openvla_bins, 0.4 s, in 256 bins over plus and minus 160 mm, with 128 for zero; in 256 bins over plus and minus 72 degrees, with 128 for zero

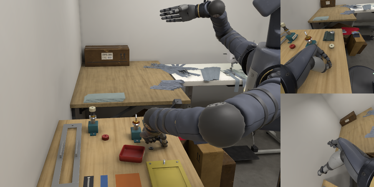R 117 -367 1299, -97 22 -14, -20 -29 94, 96, tips 15 -12 123, 21 106 124, 4 106 125, -13 107 122, -28 104 102. L 85 184 1077, 42 73 53, 52 29 -81, 2, tips 15 -34 125, 16 -60 125, 7 -44 67, -10 -41 59, -22 -41 53. Base. Camera 545, 1 -94 -33

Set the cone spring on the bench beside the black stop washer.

128 128 128 128 128 128 255 128 128 128 128 128 128 128 128 128 128 128 128 128 128 128 128 128 128 128 128 128 19 127 135 129 126 121 130 128 128 128 128 128 128 128 128 128 128 128 128
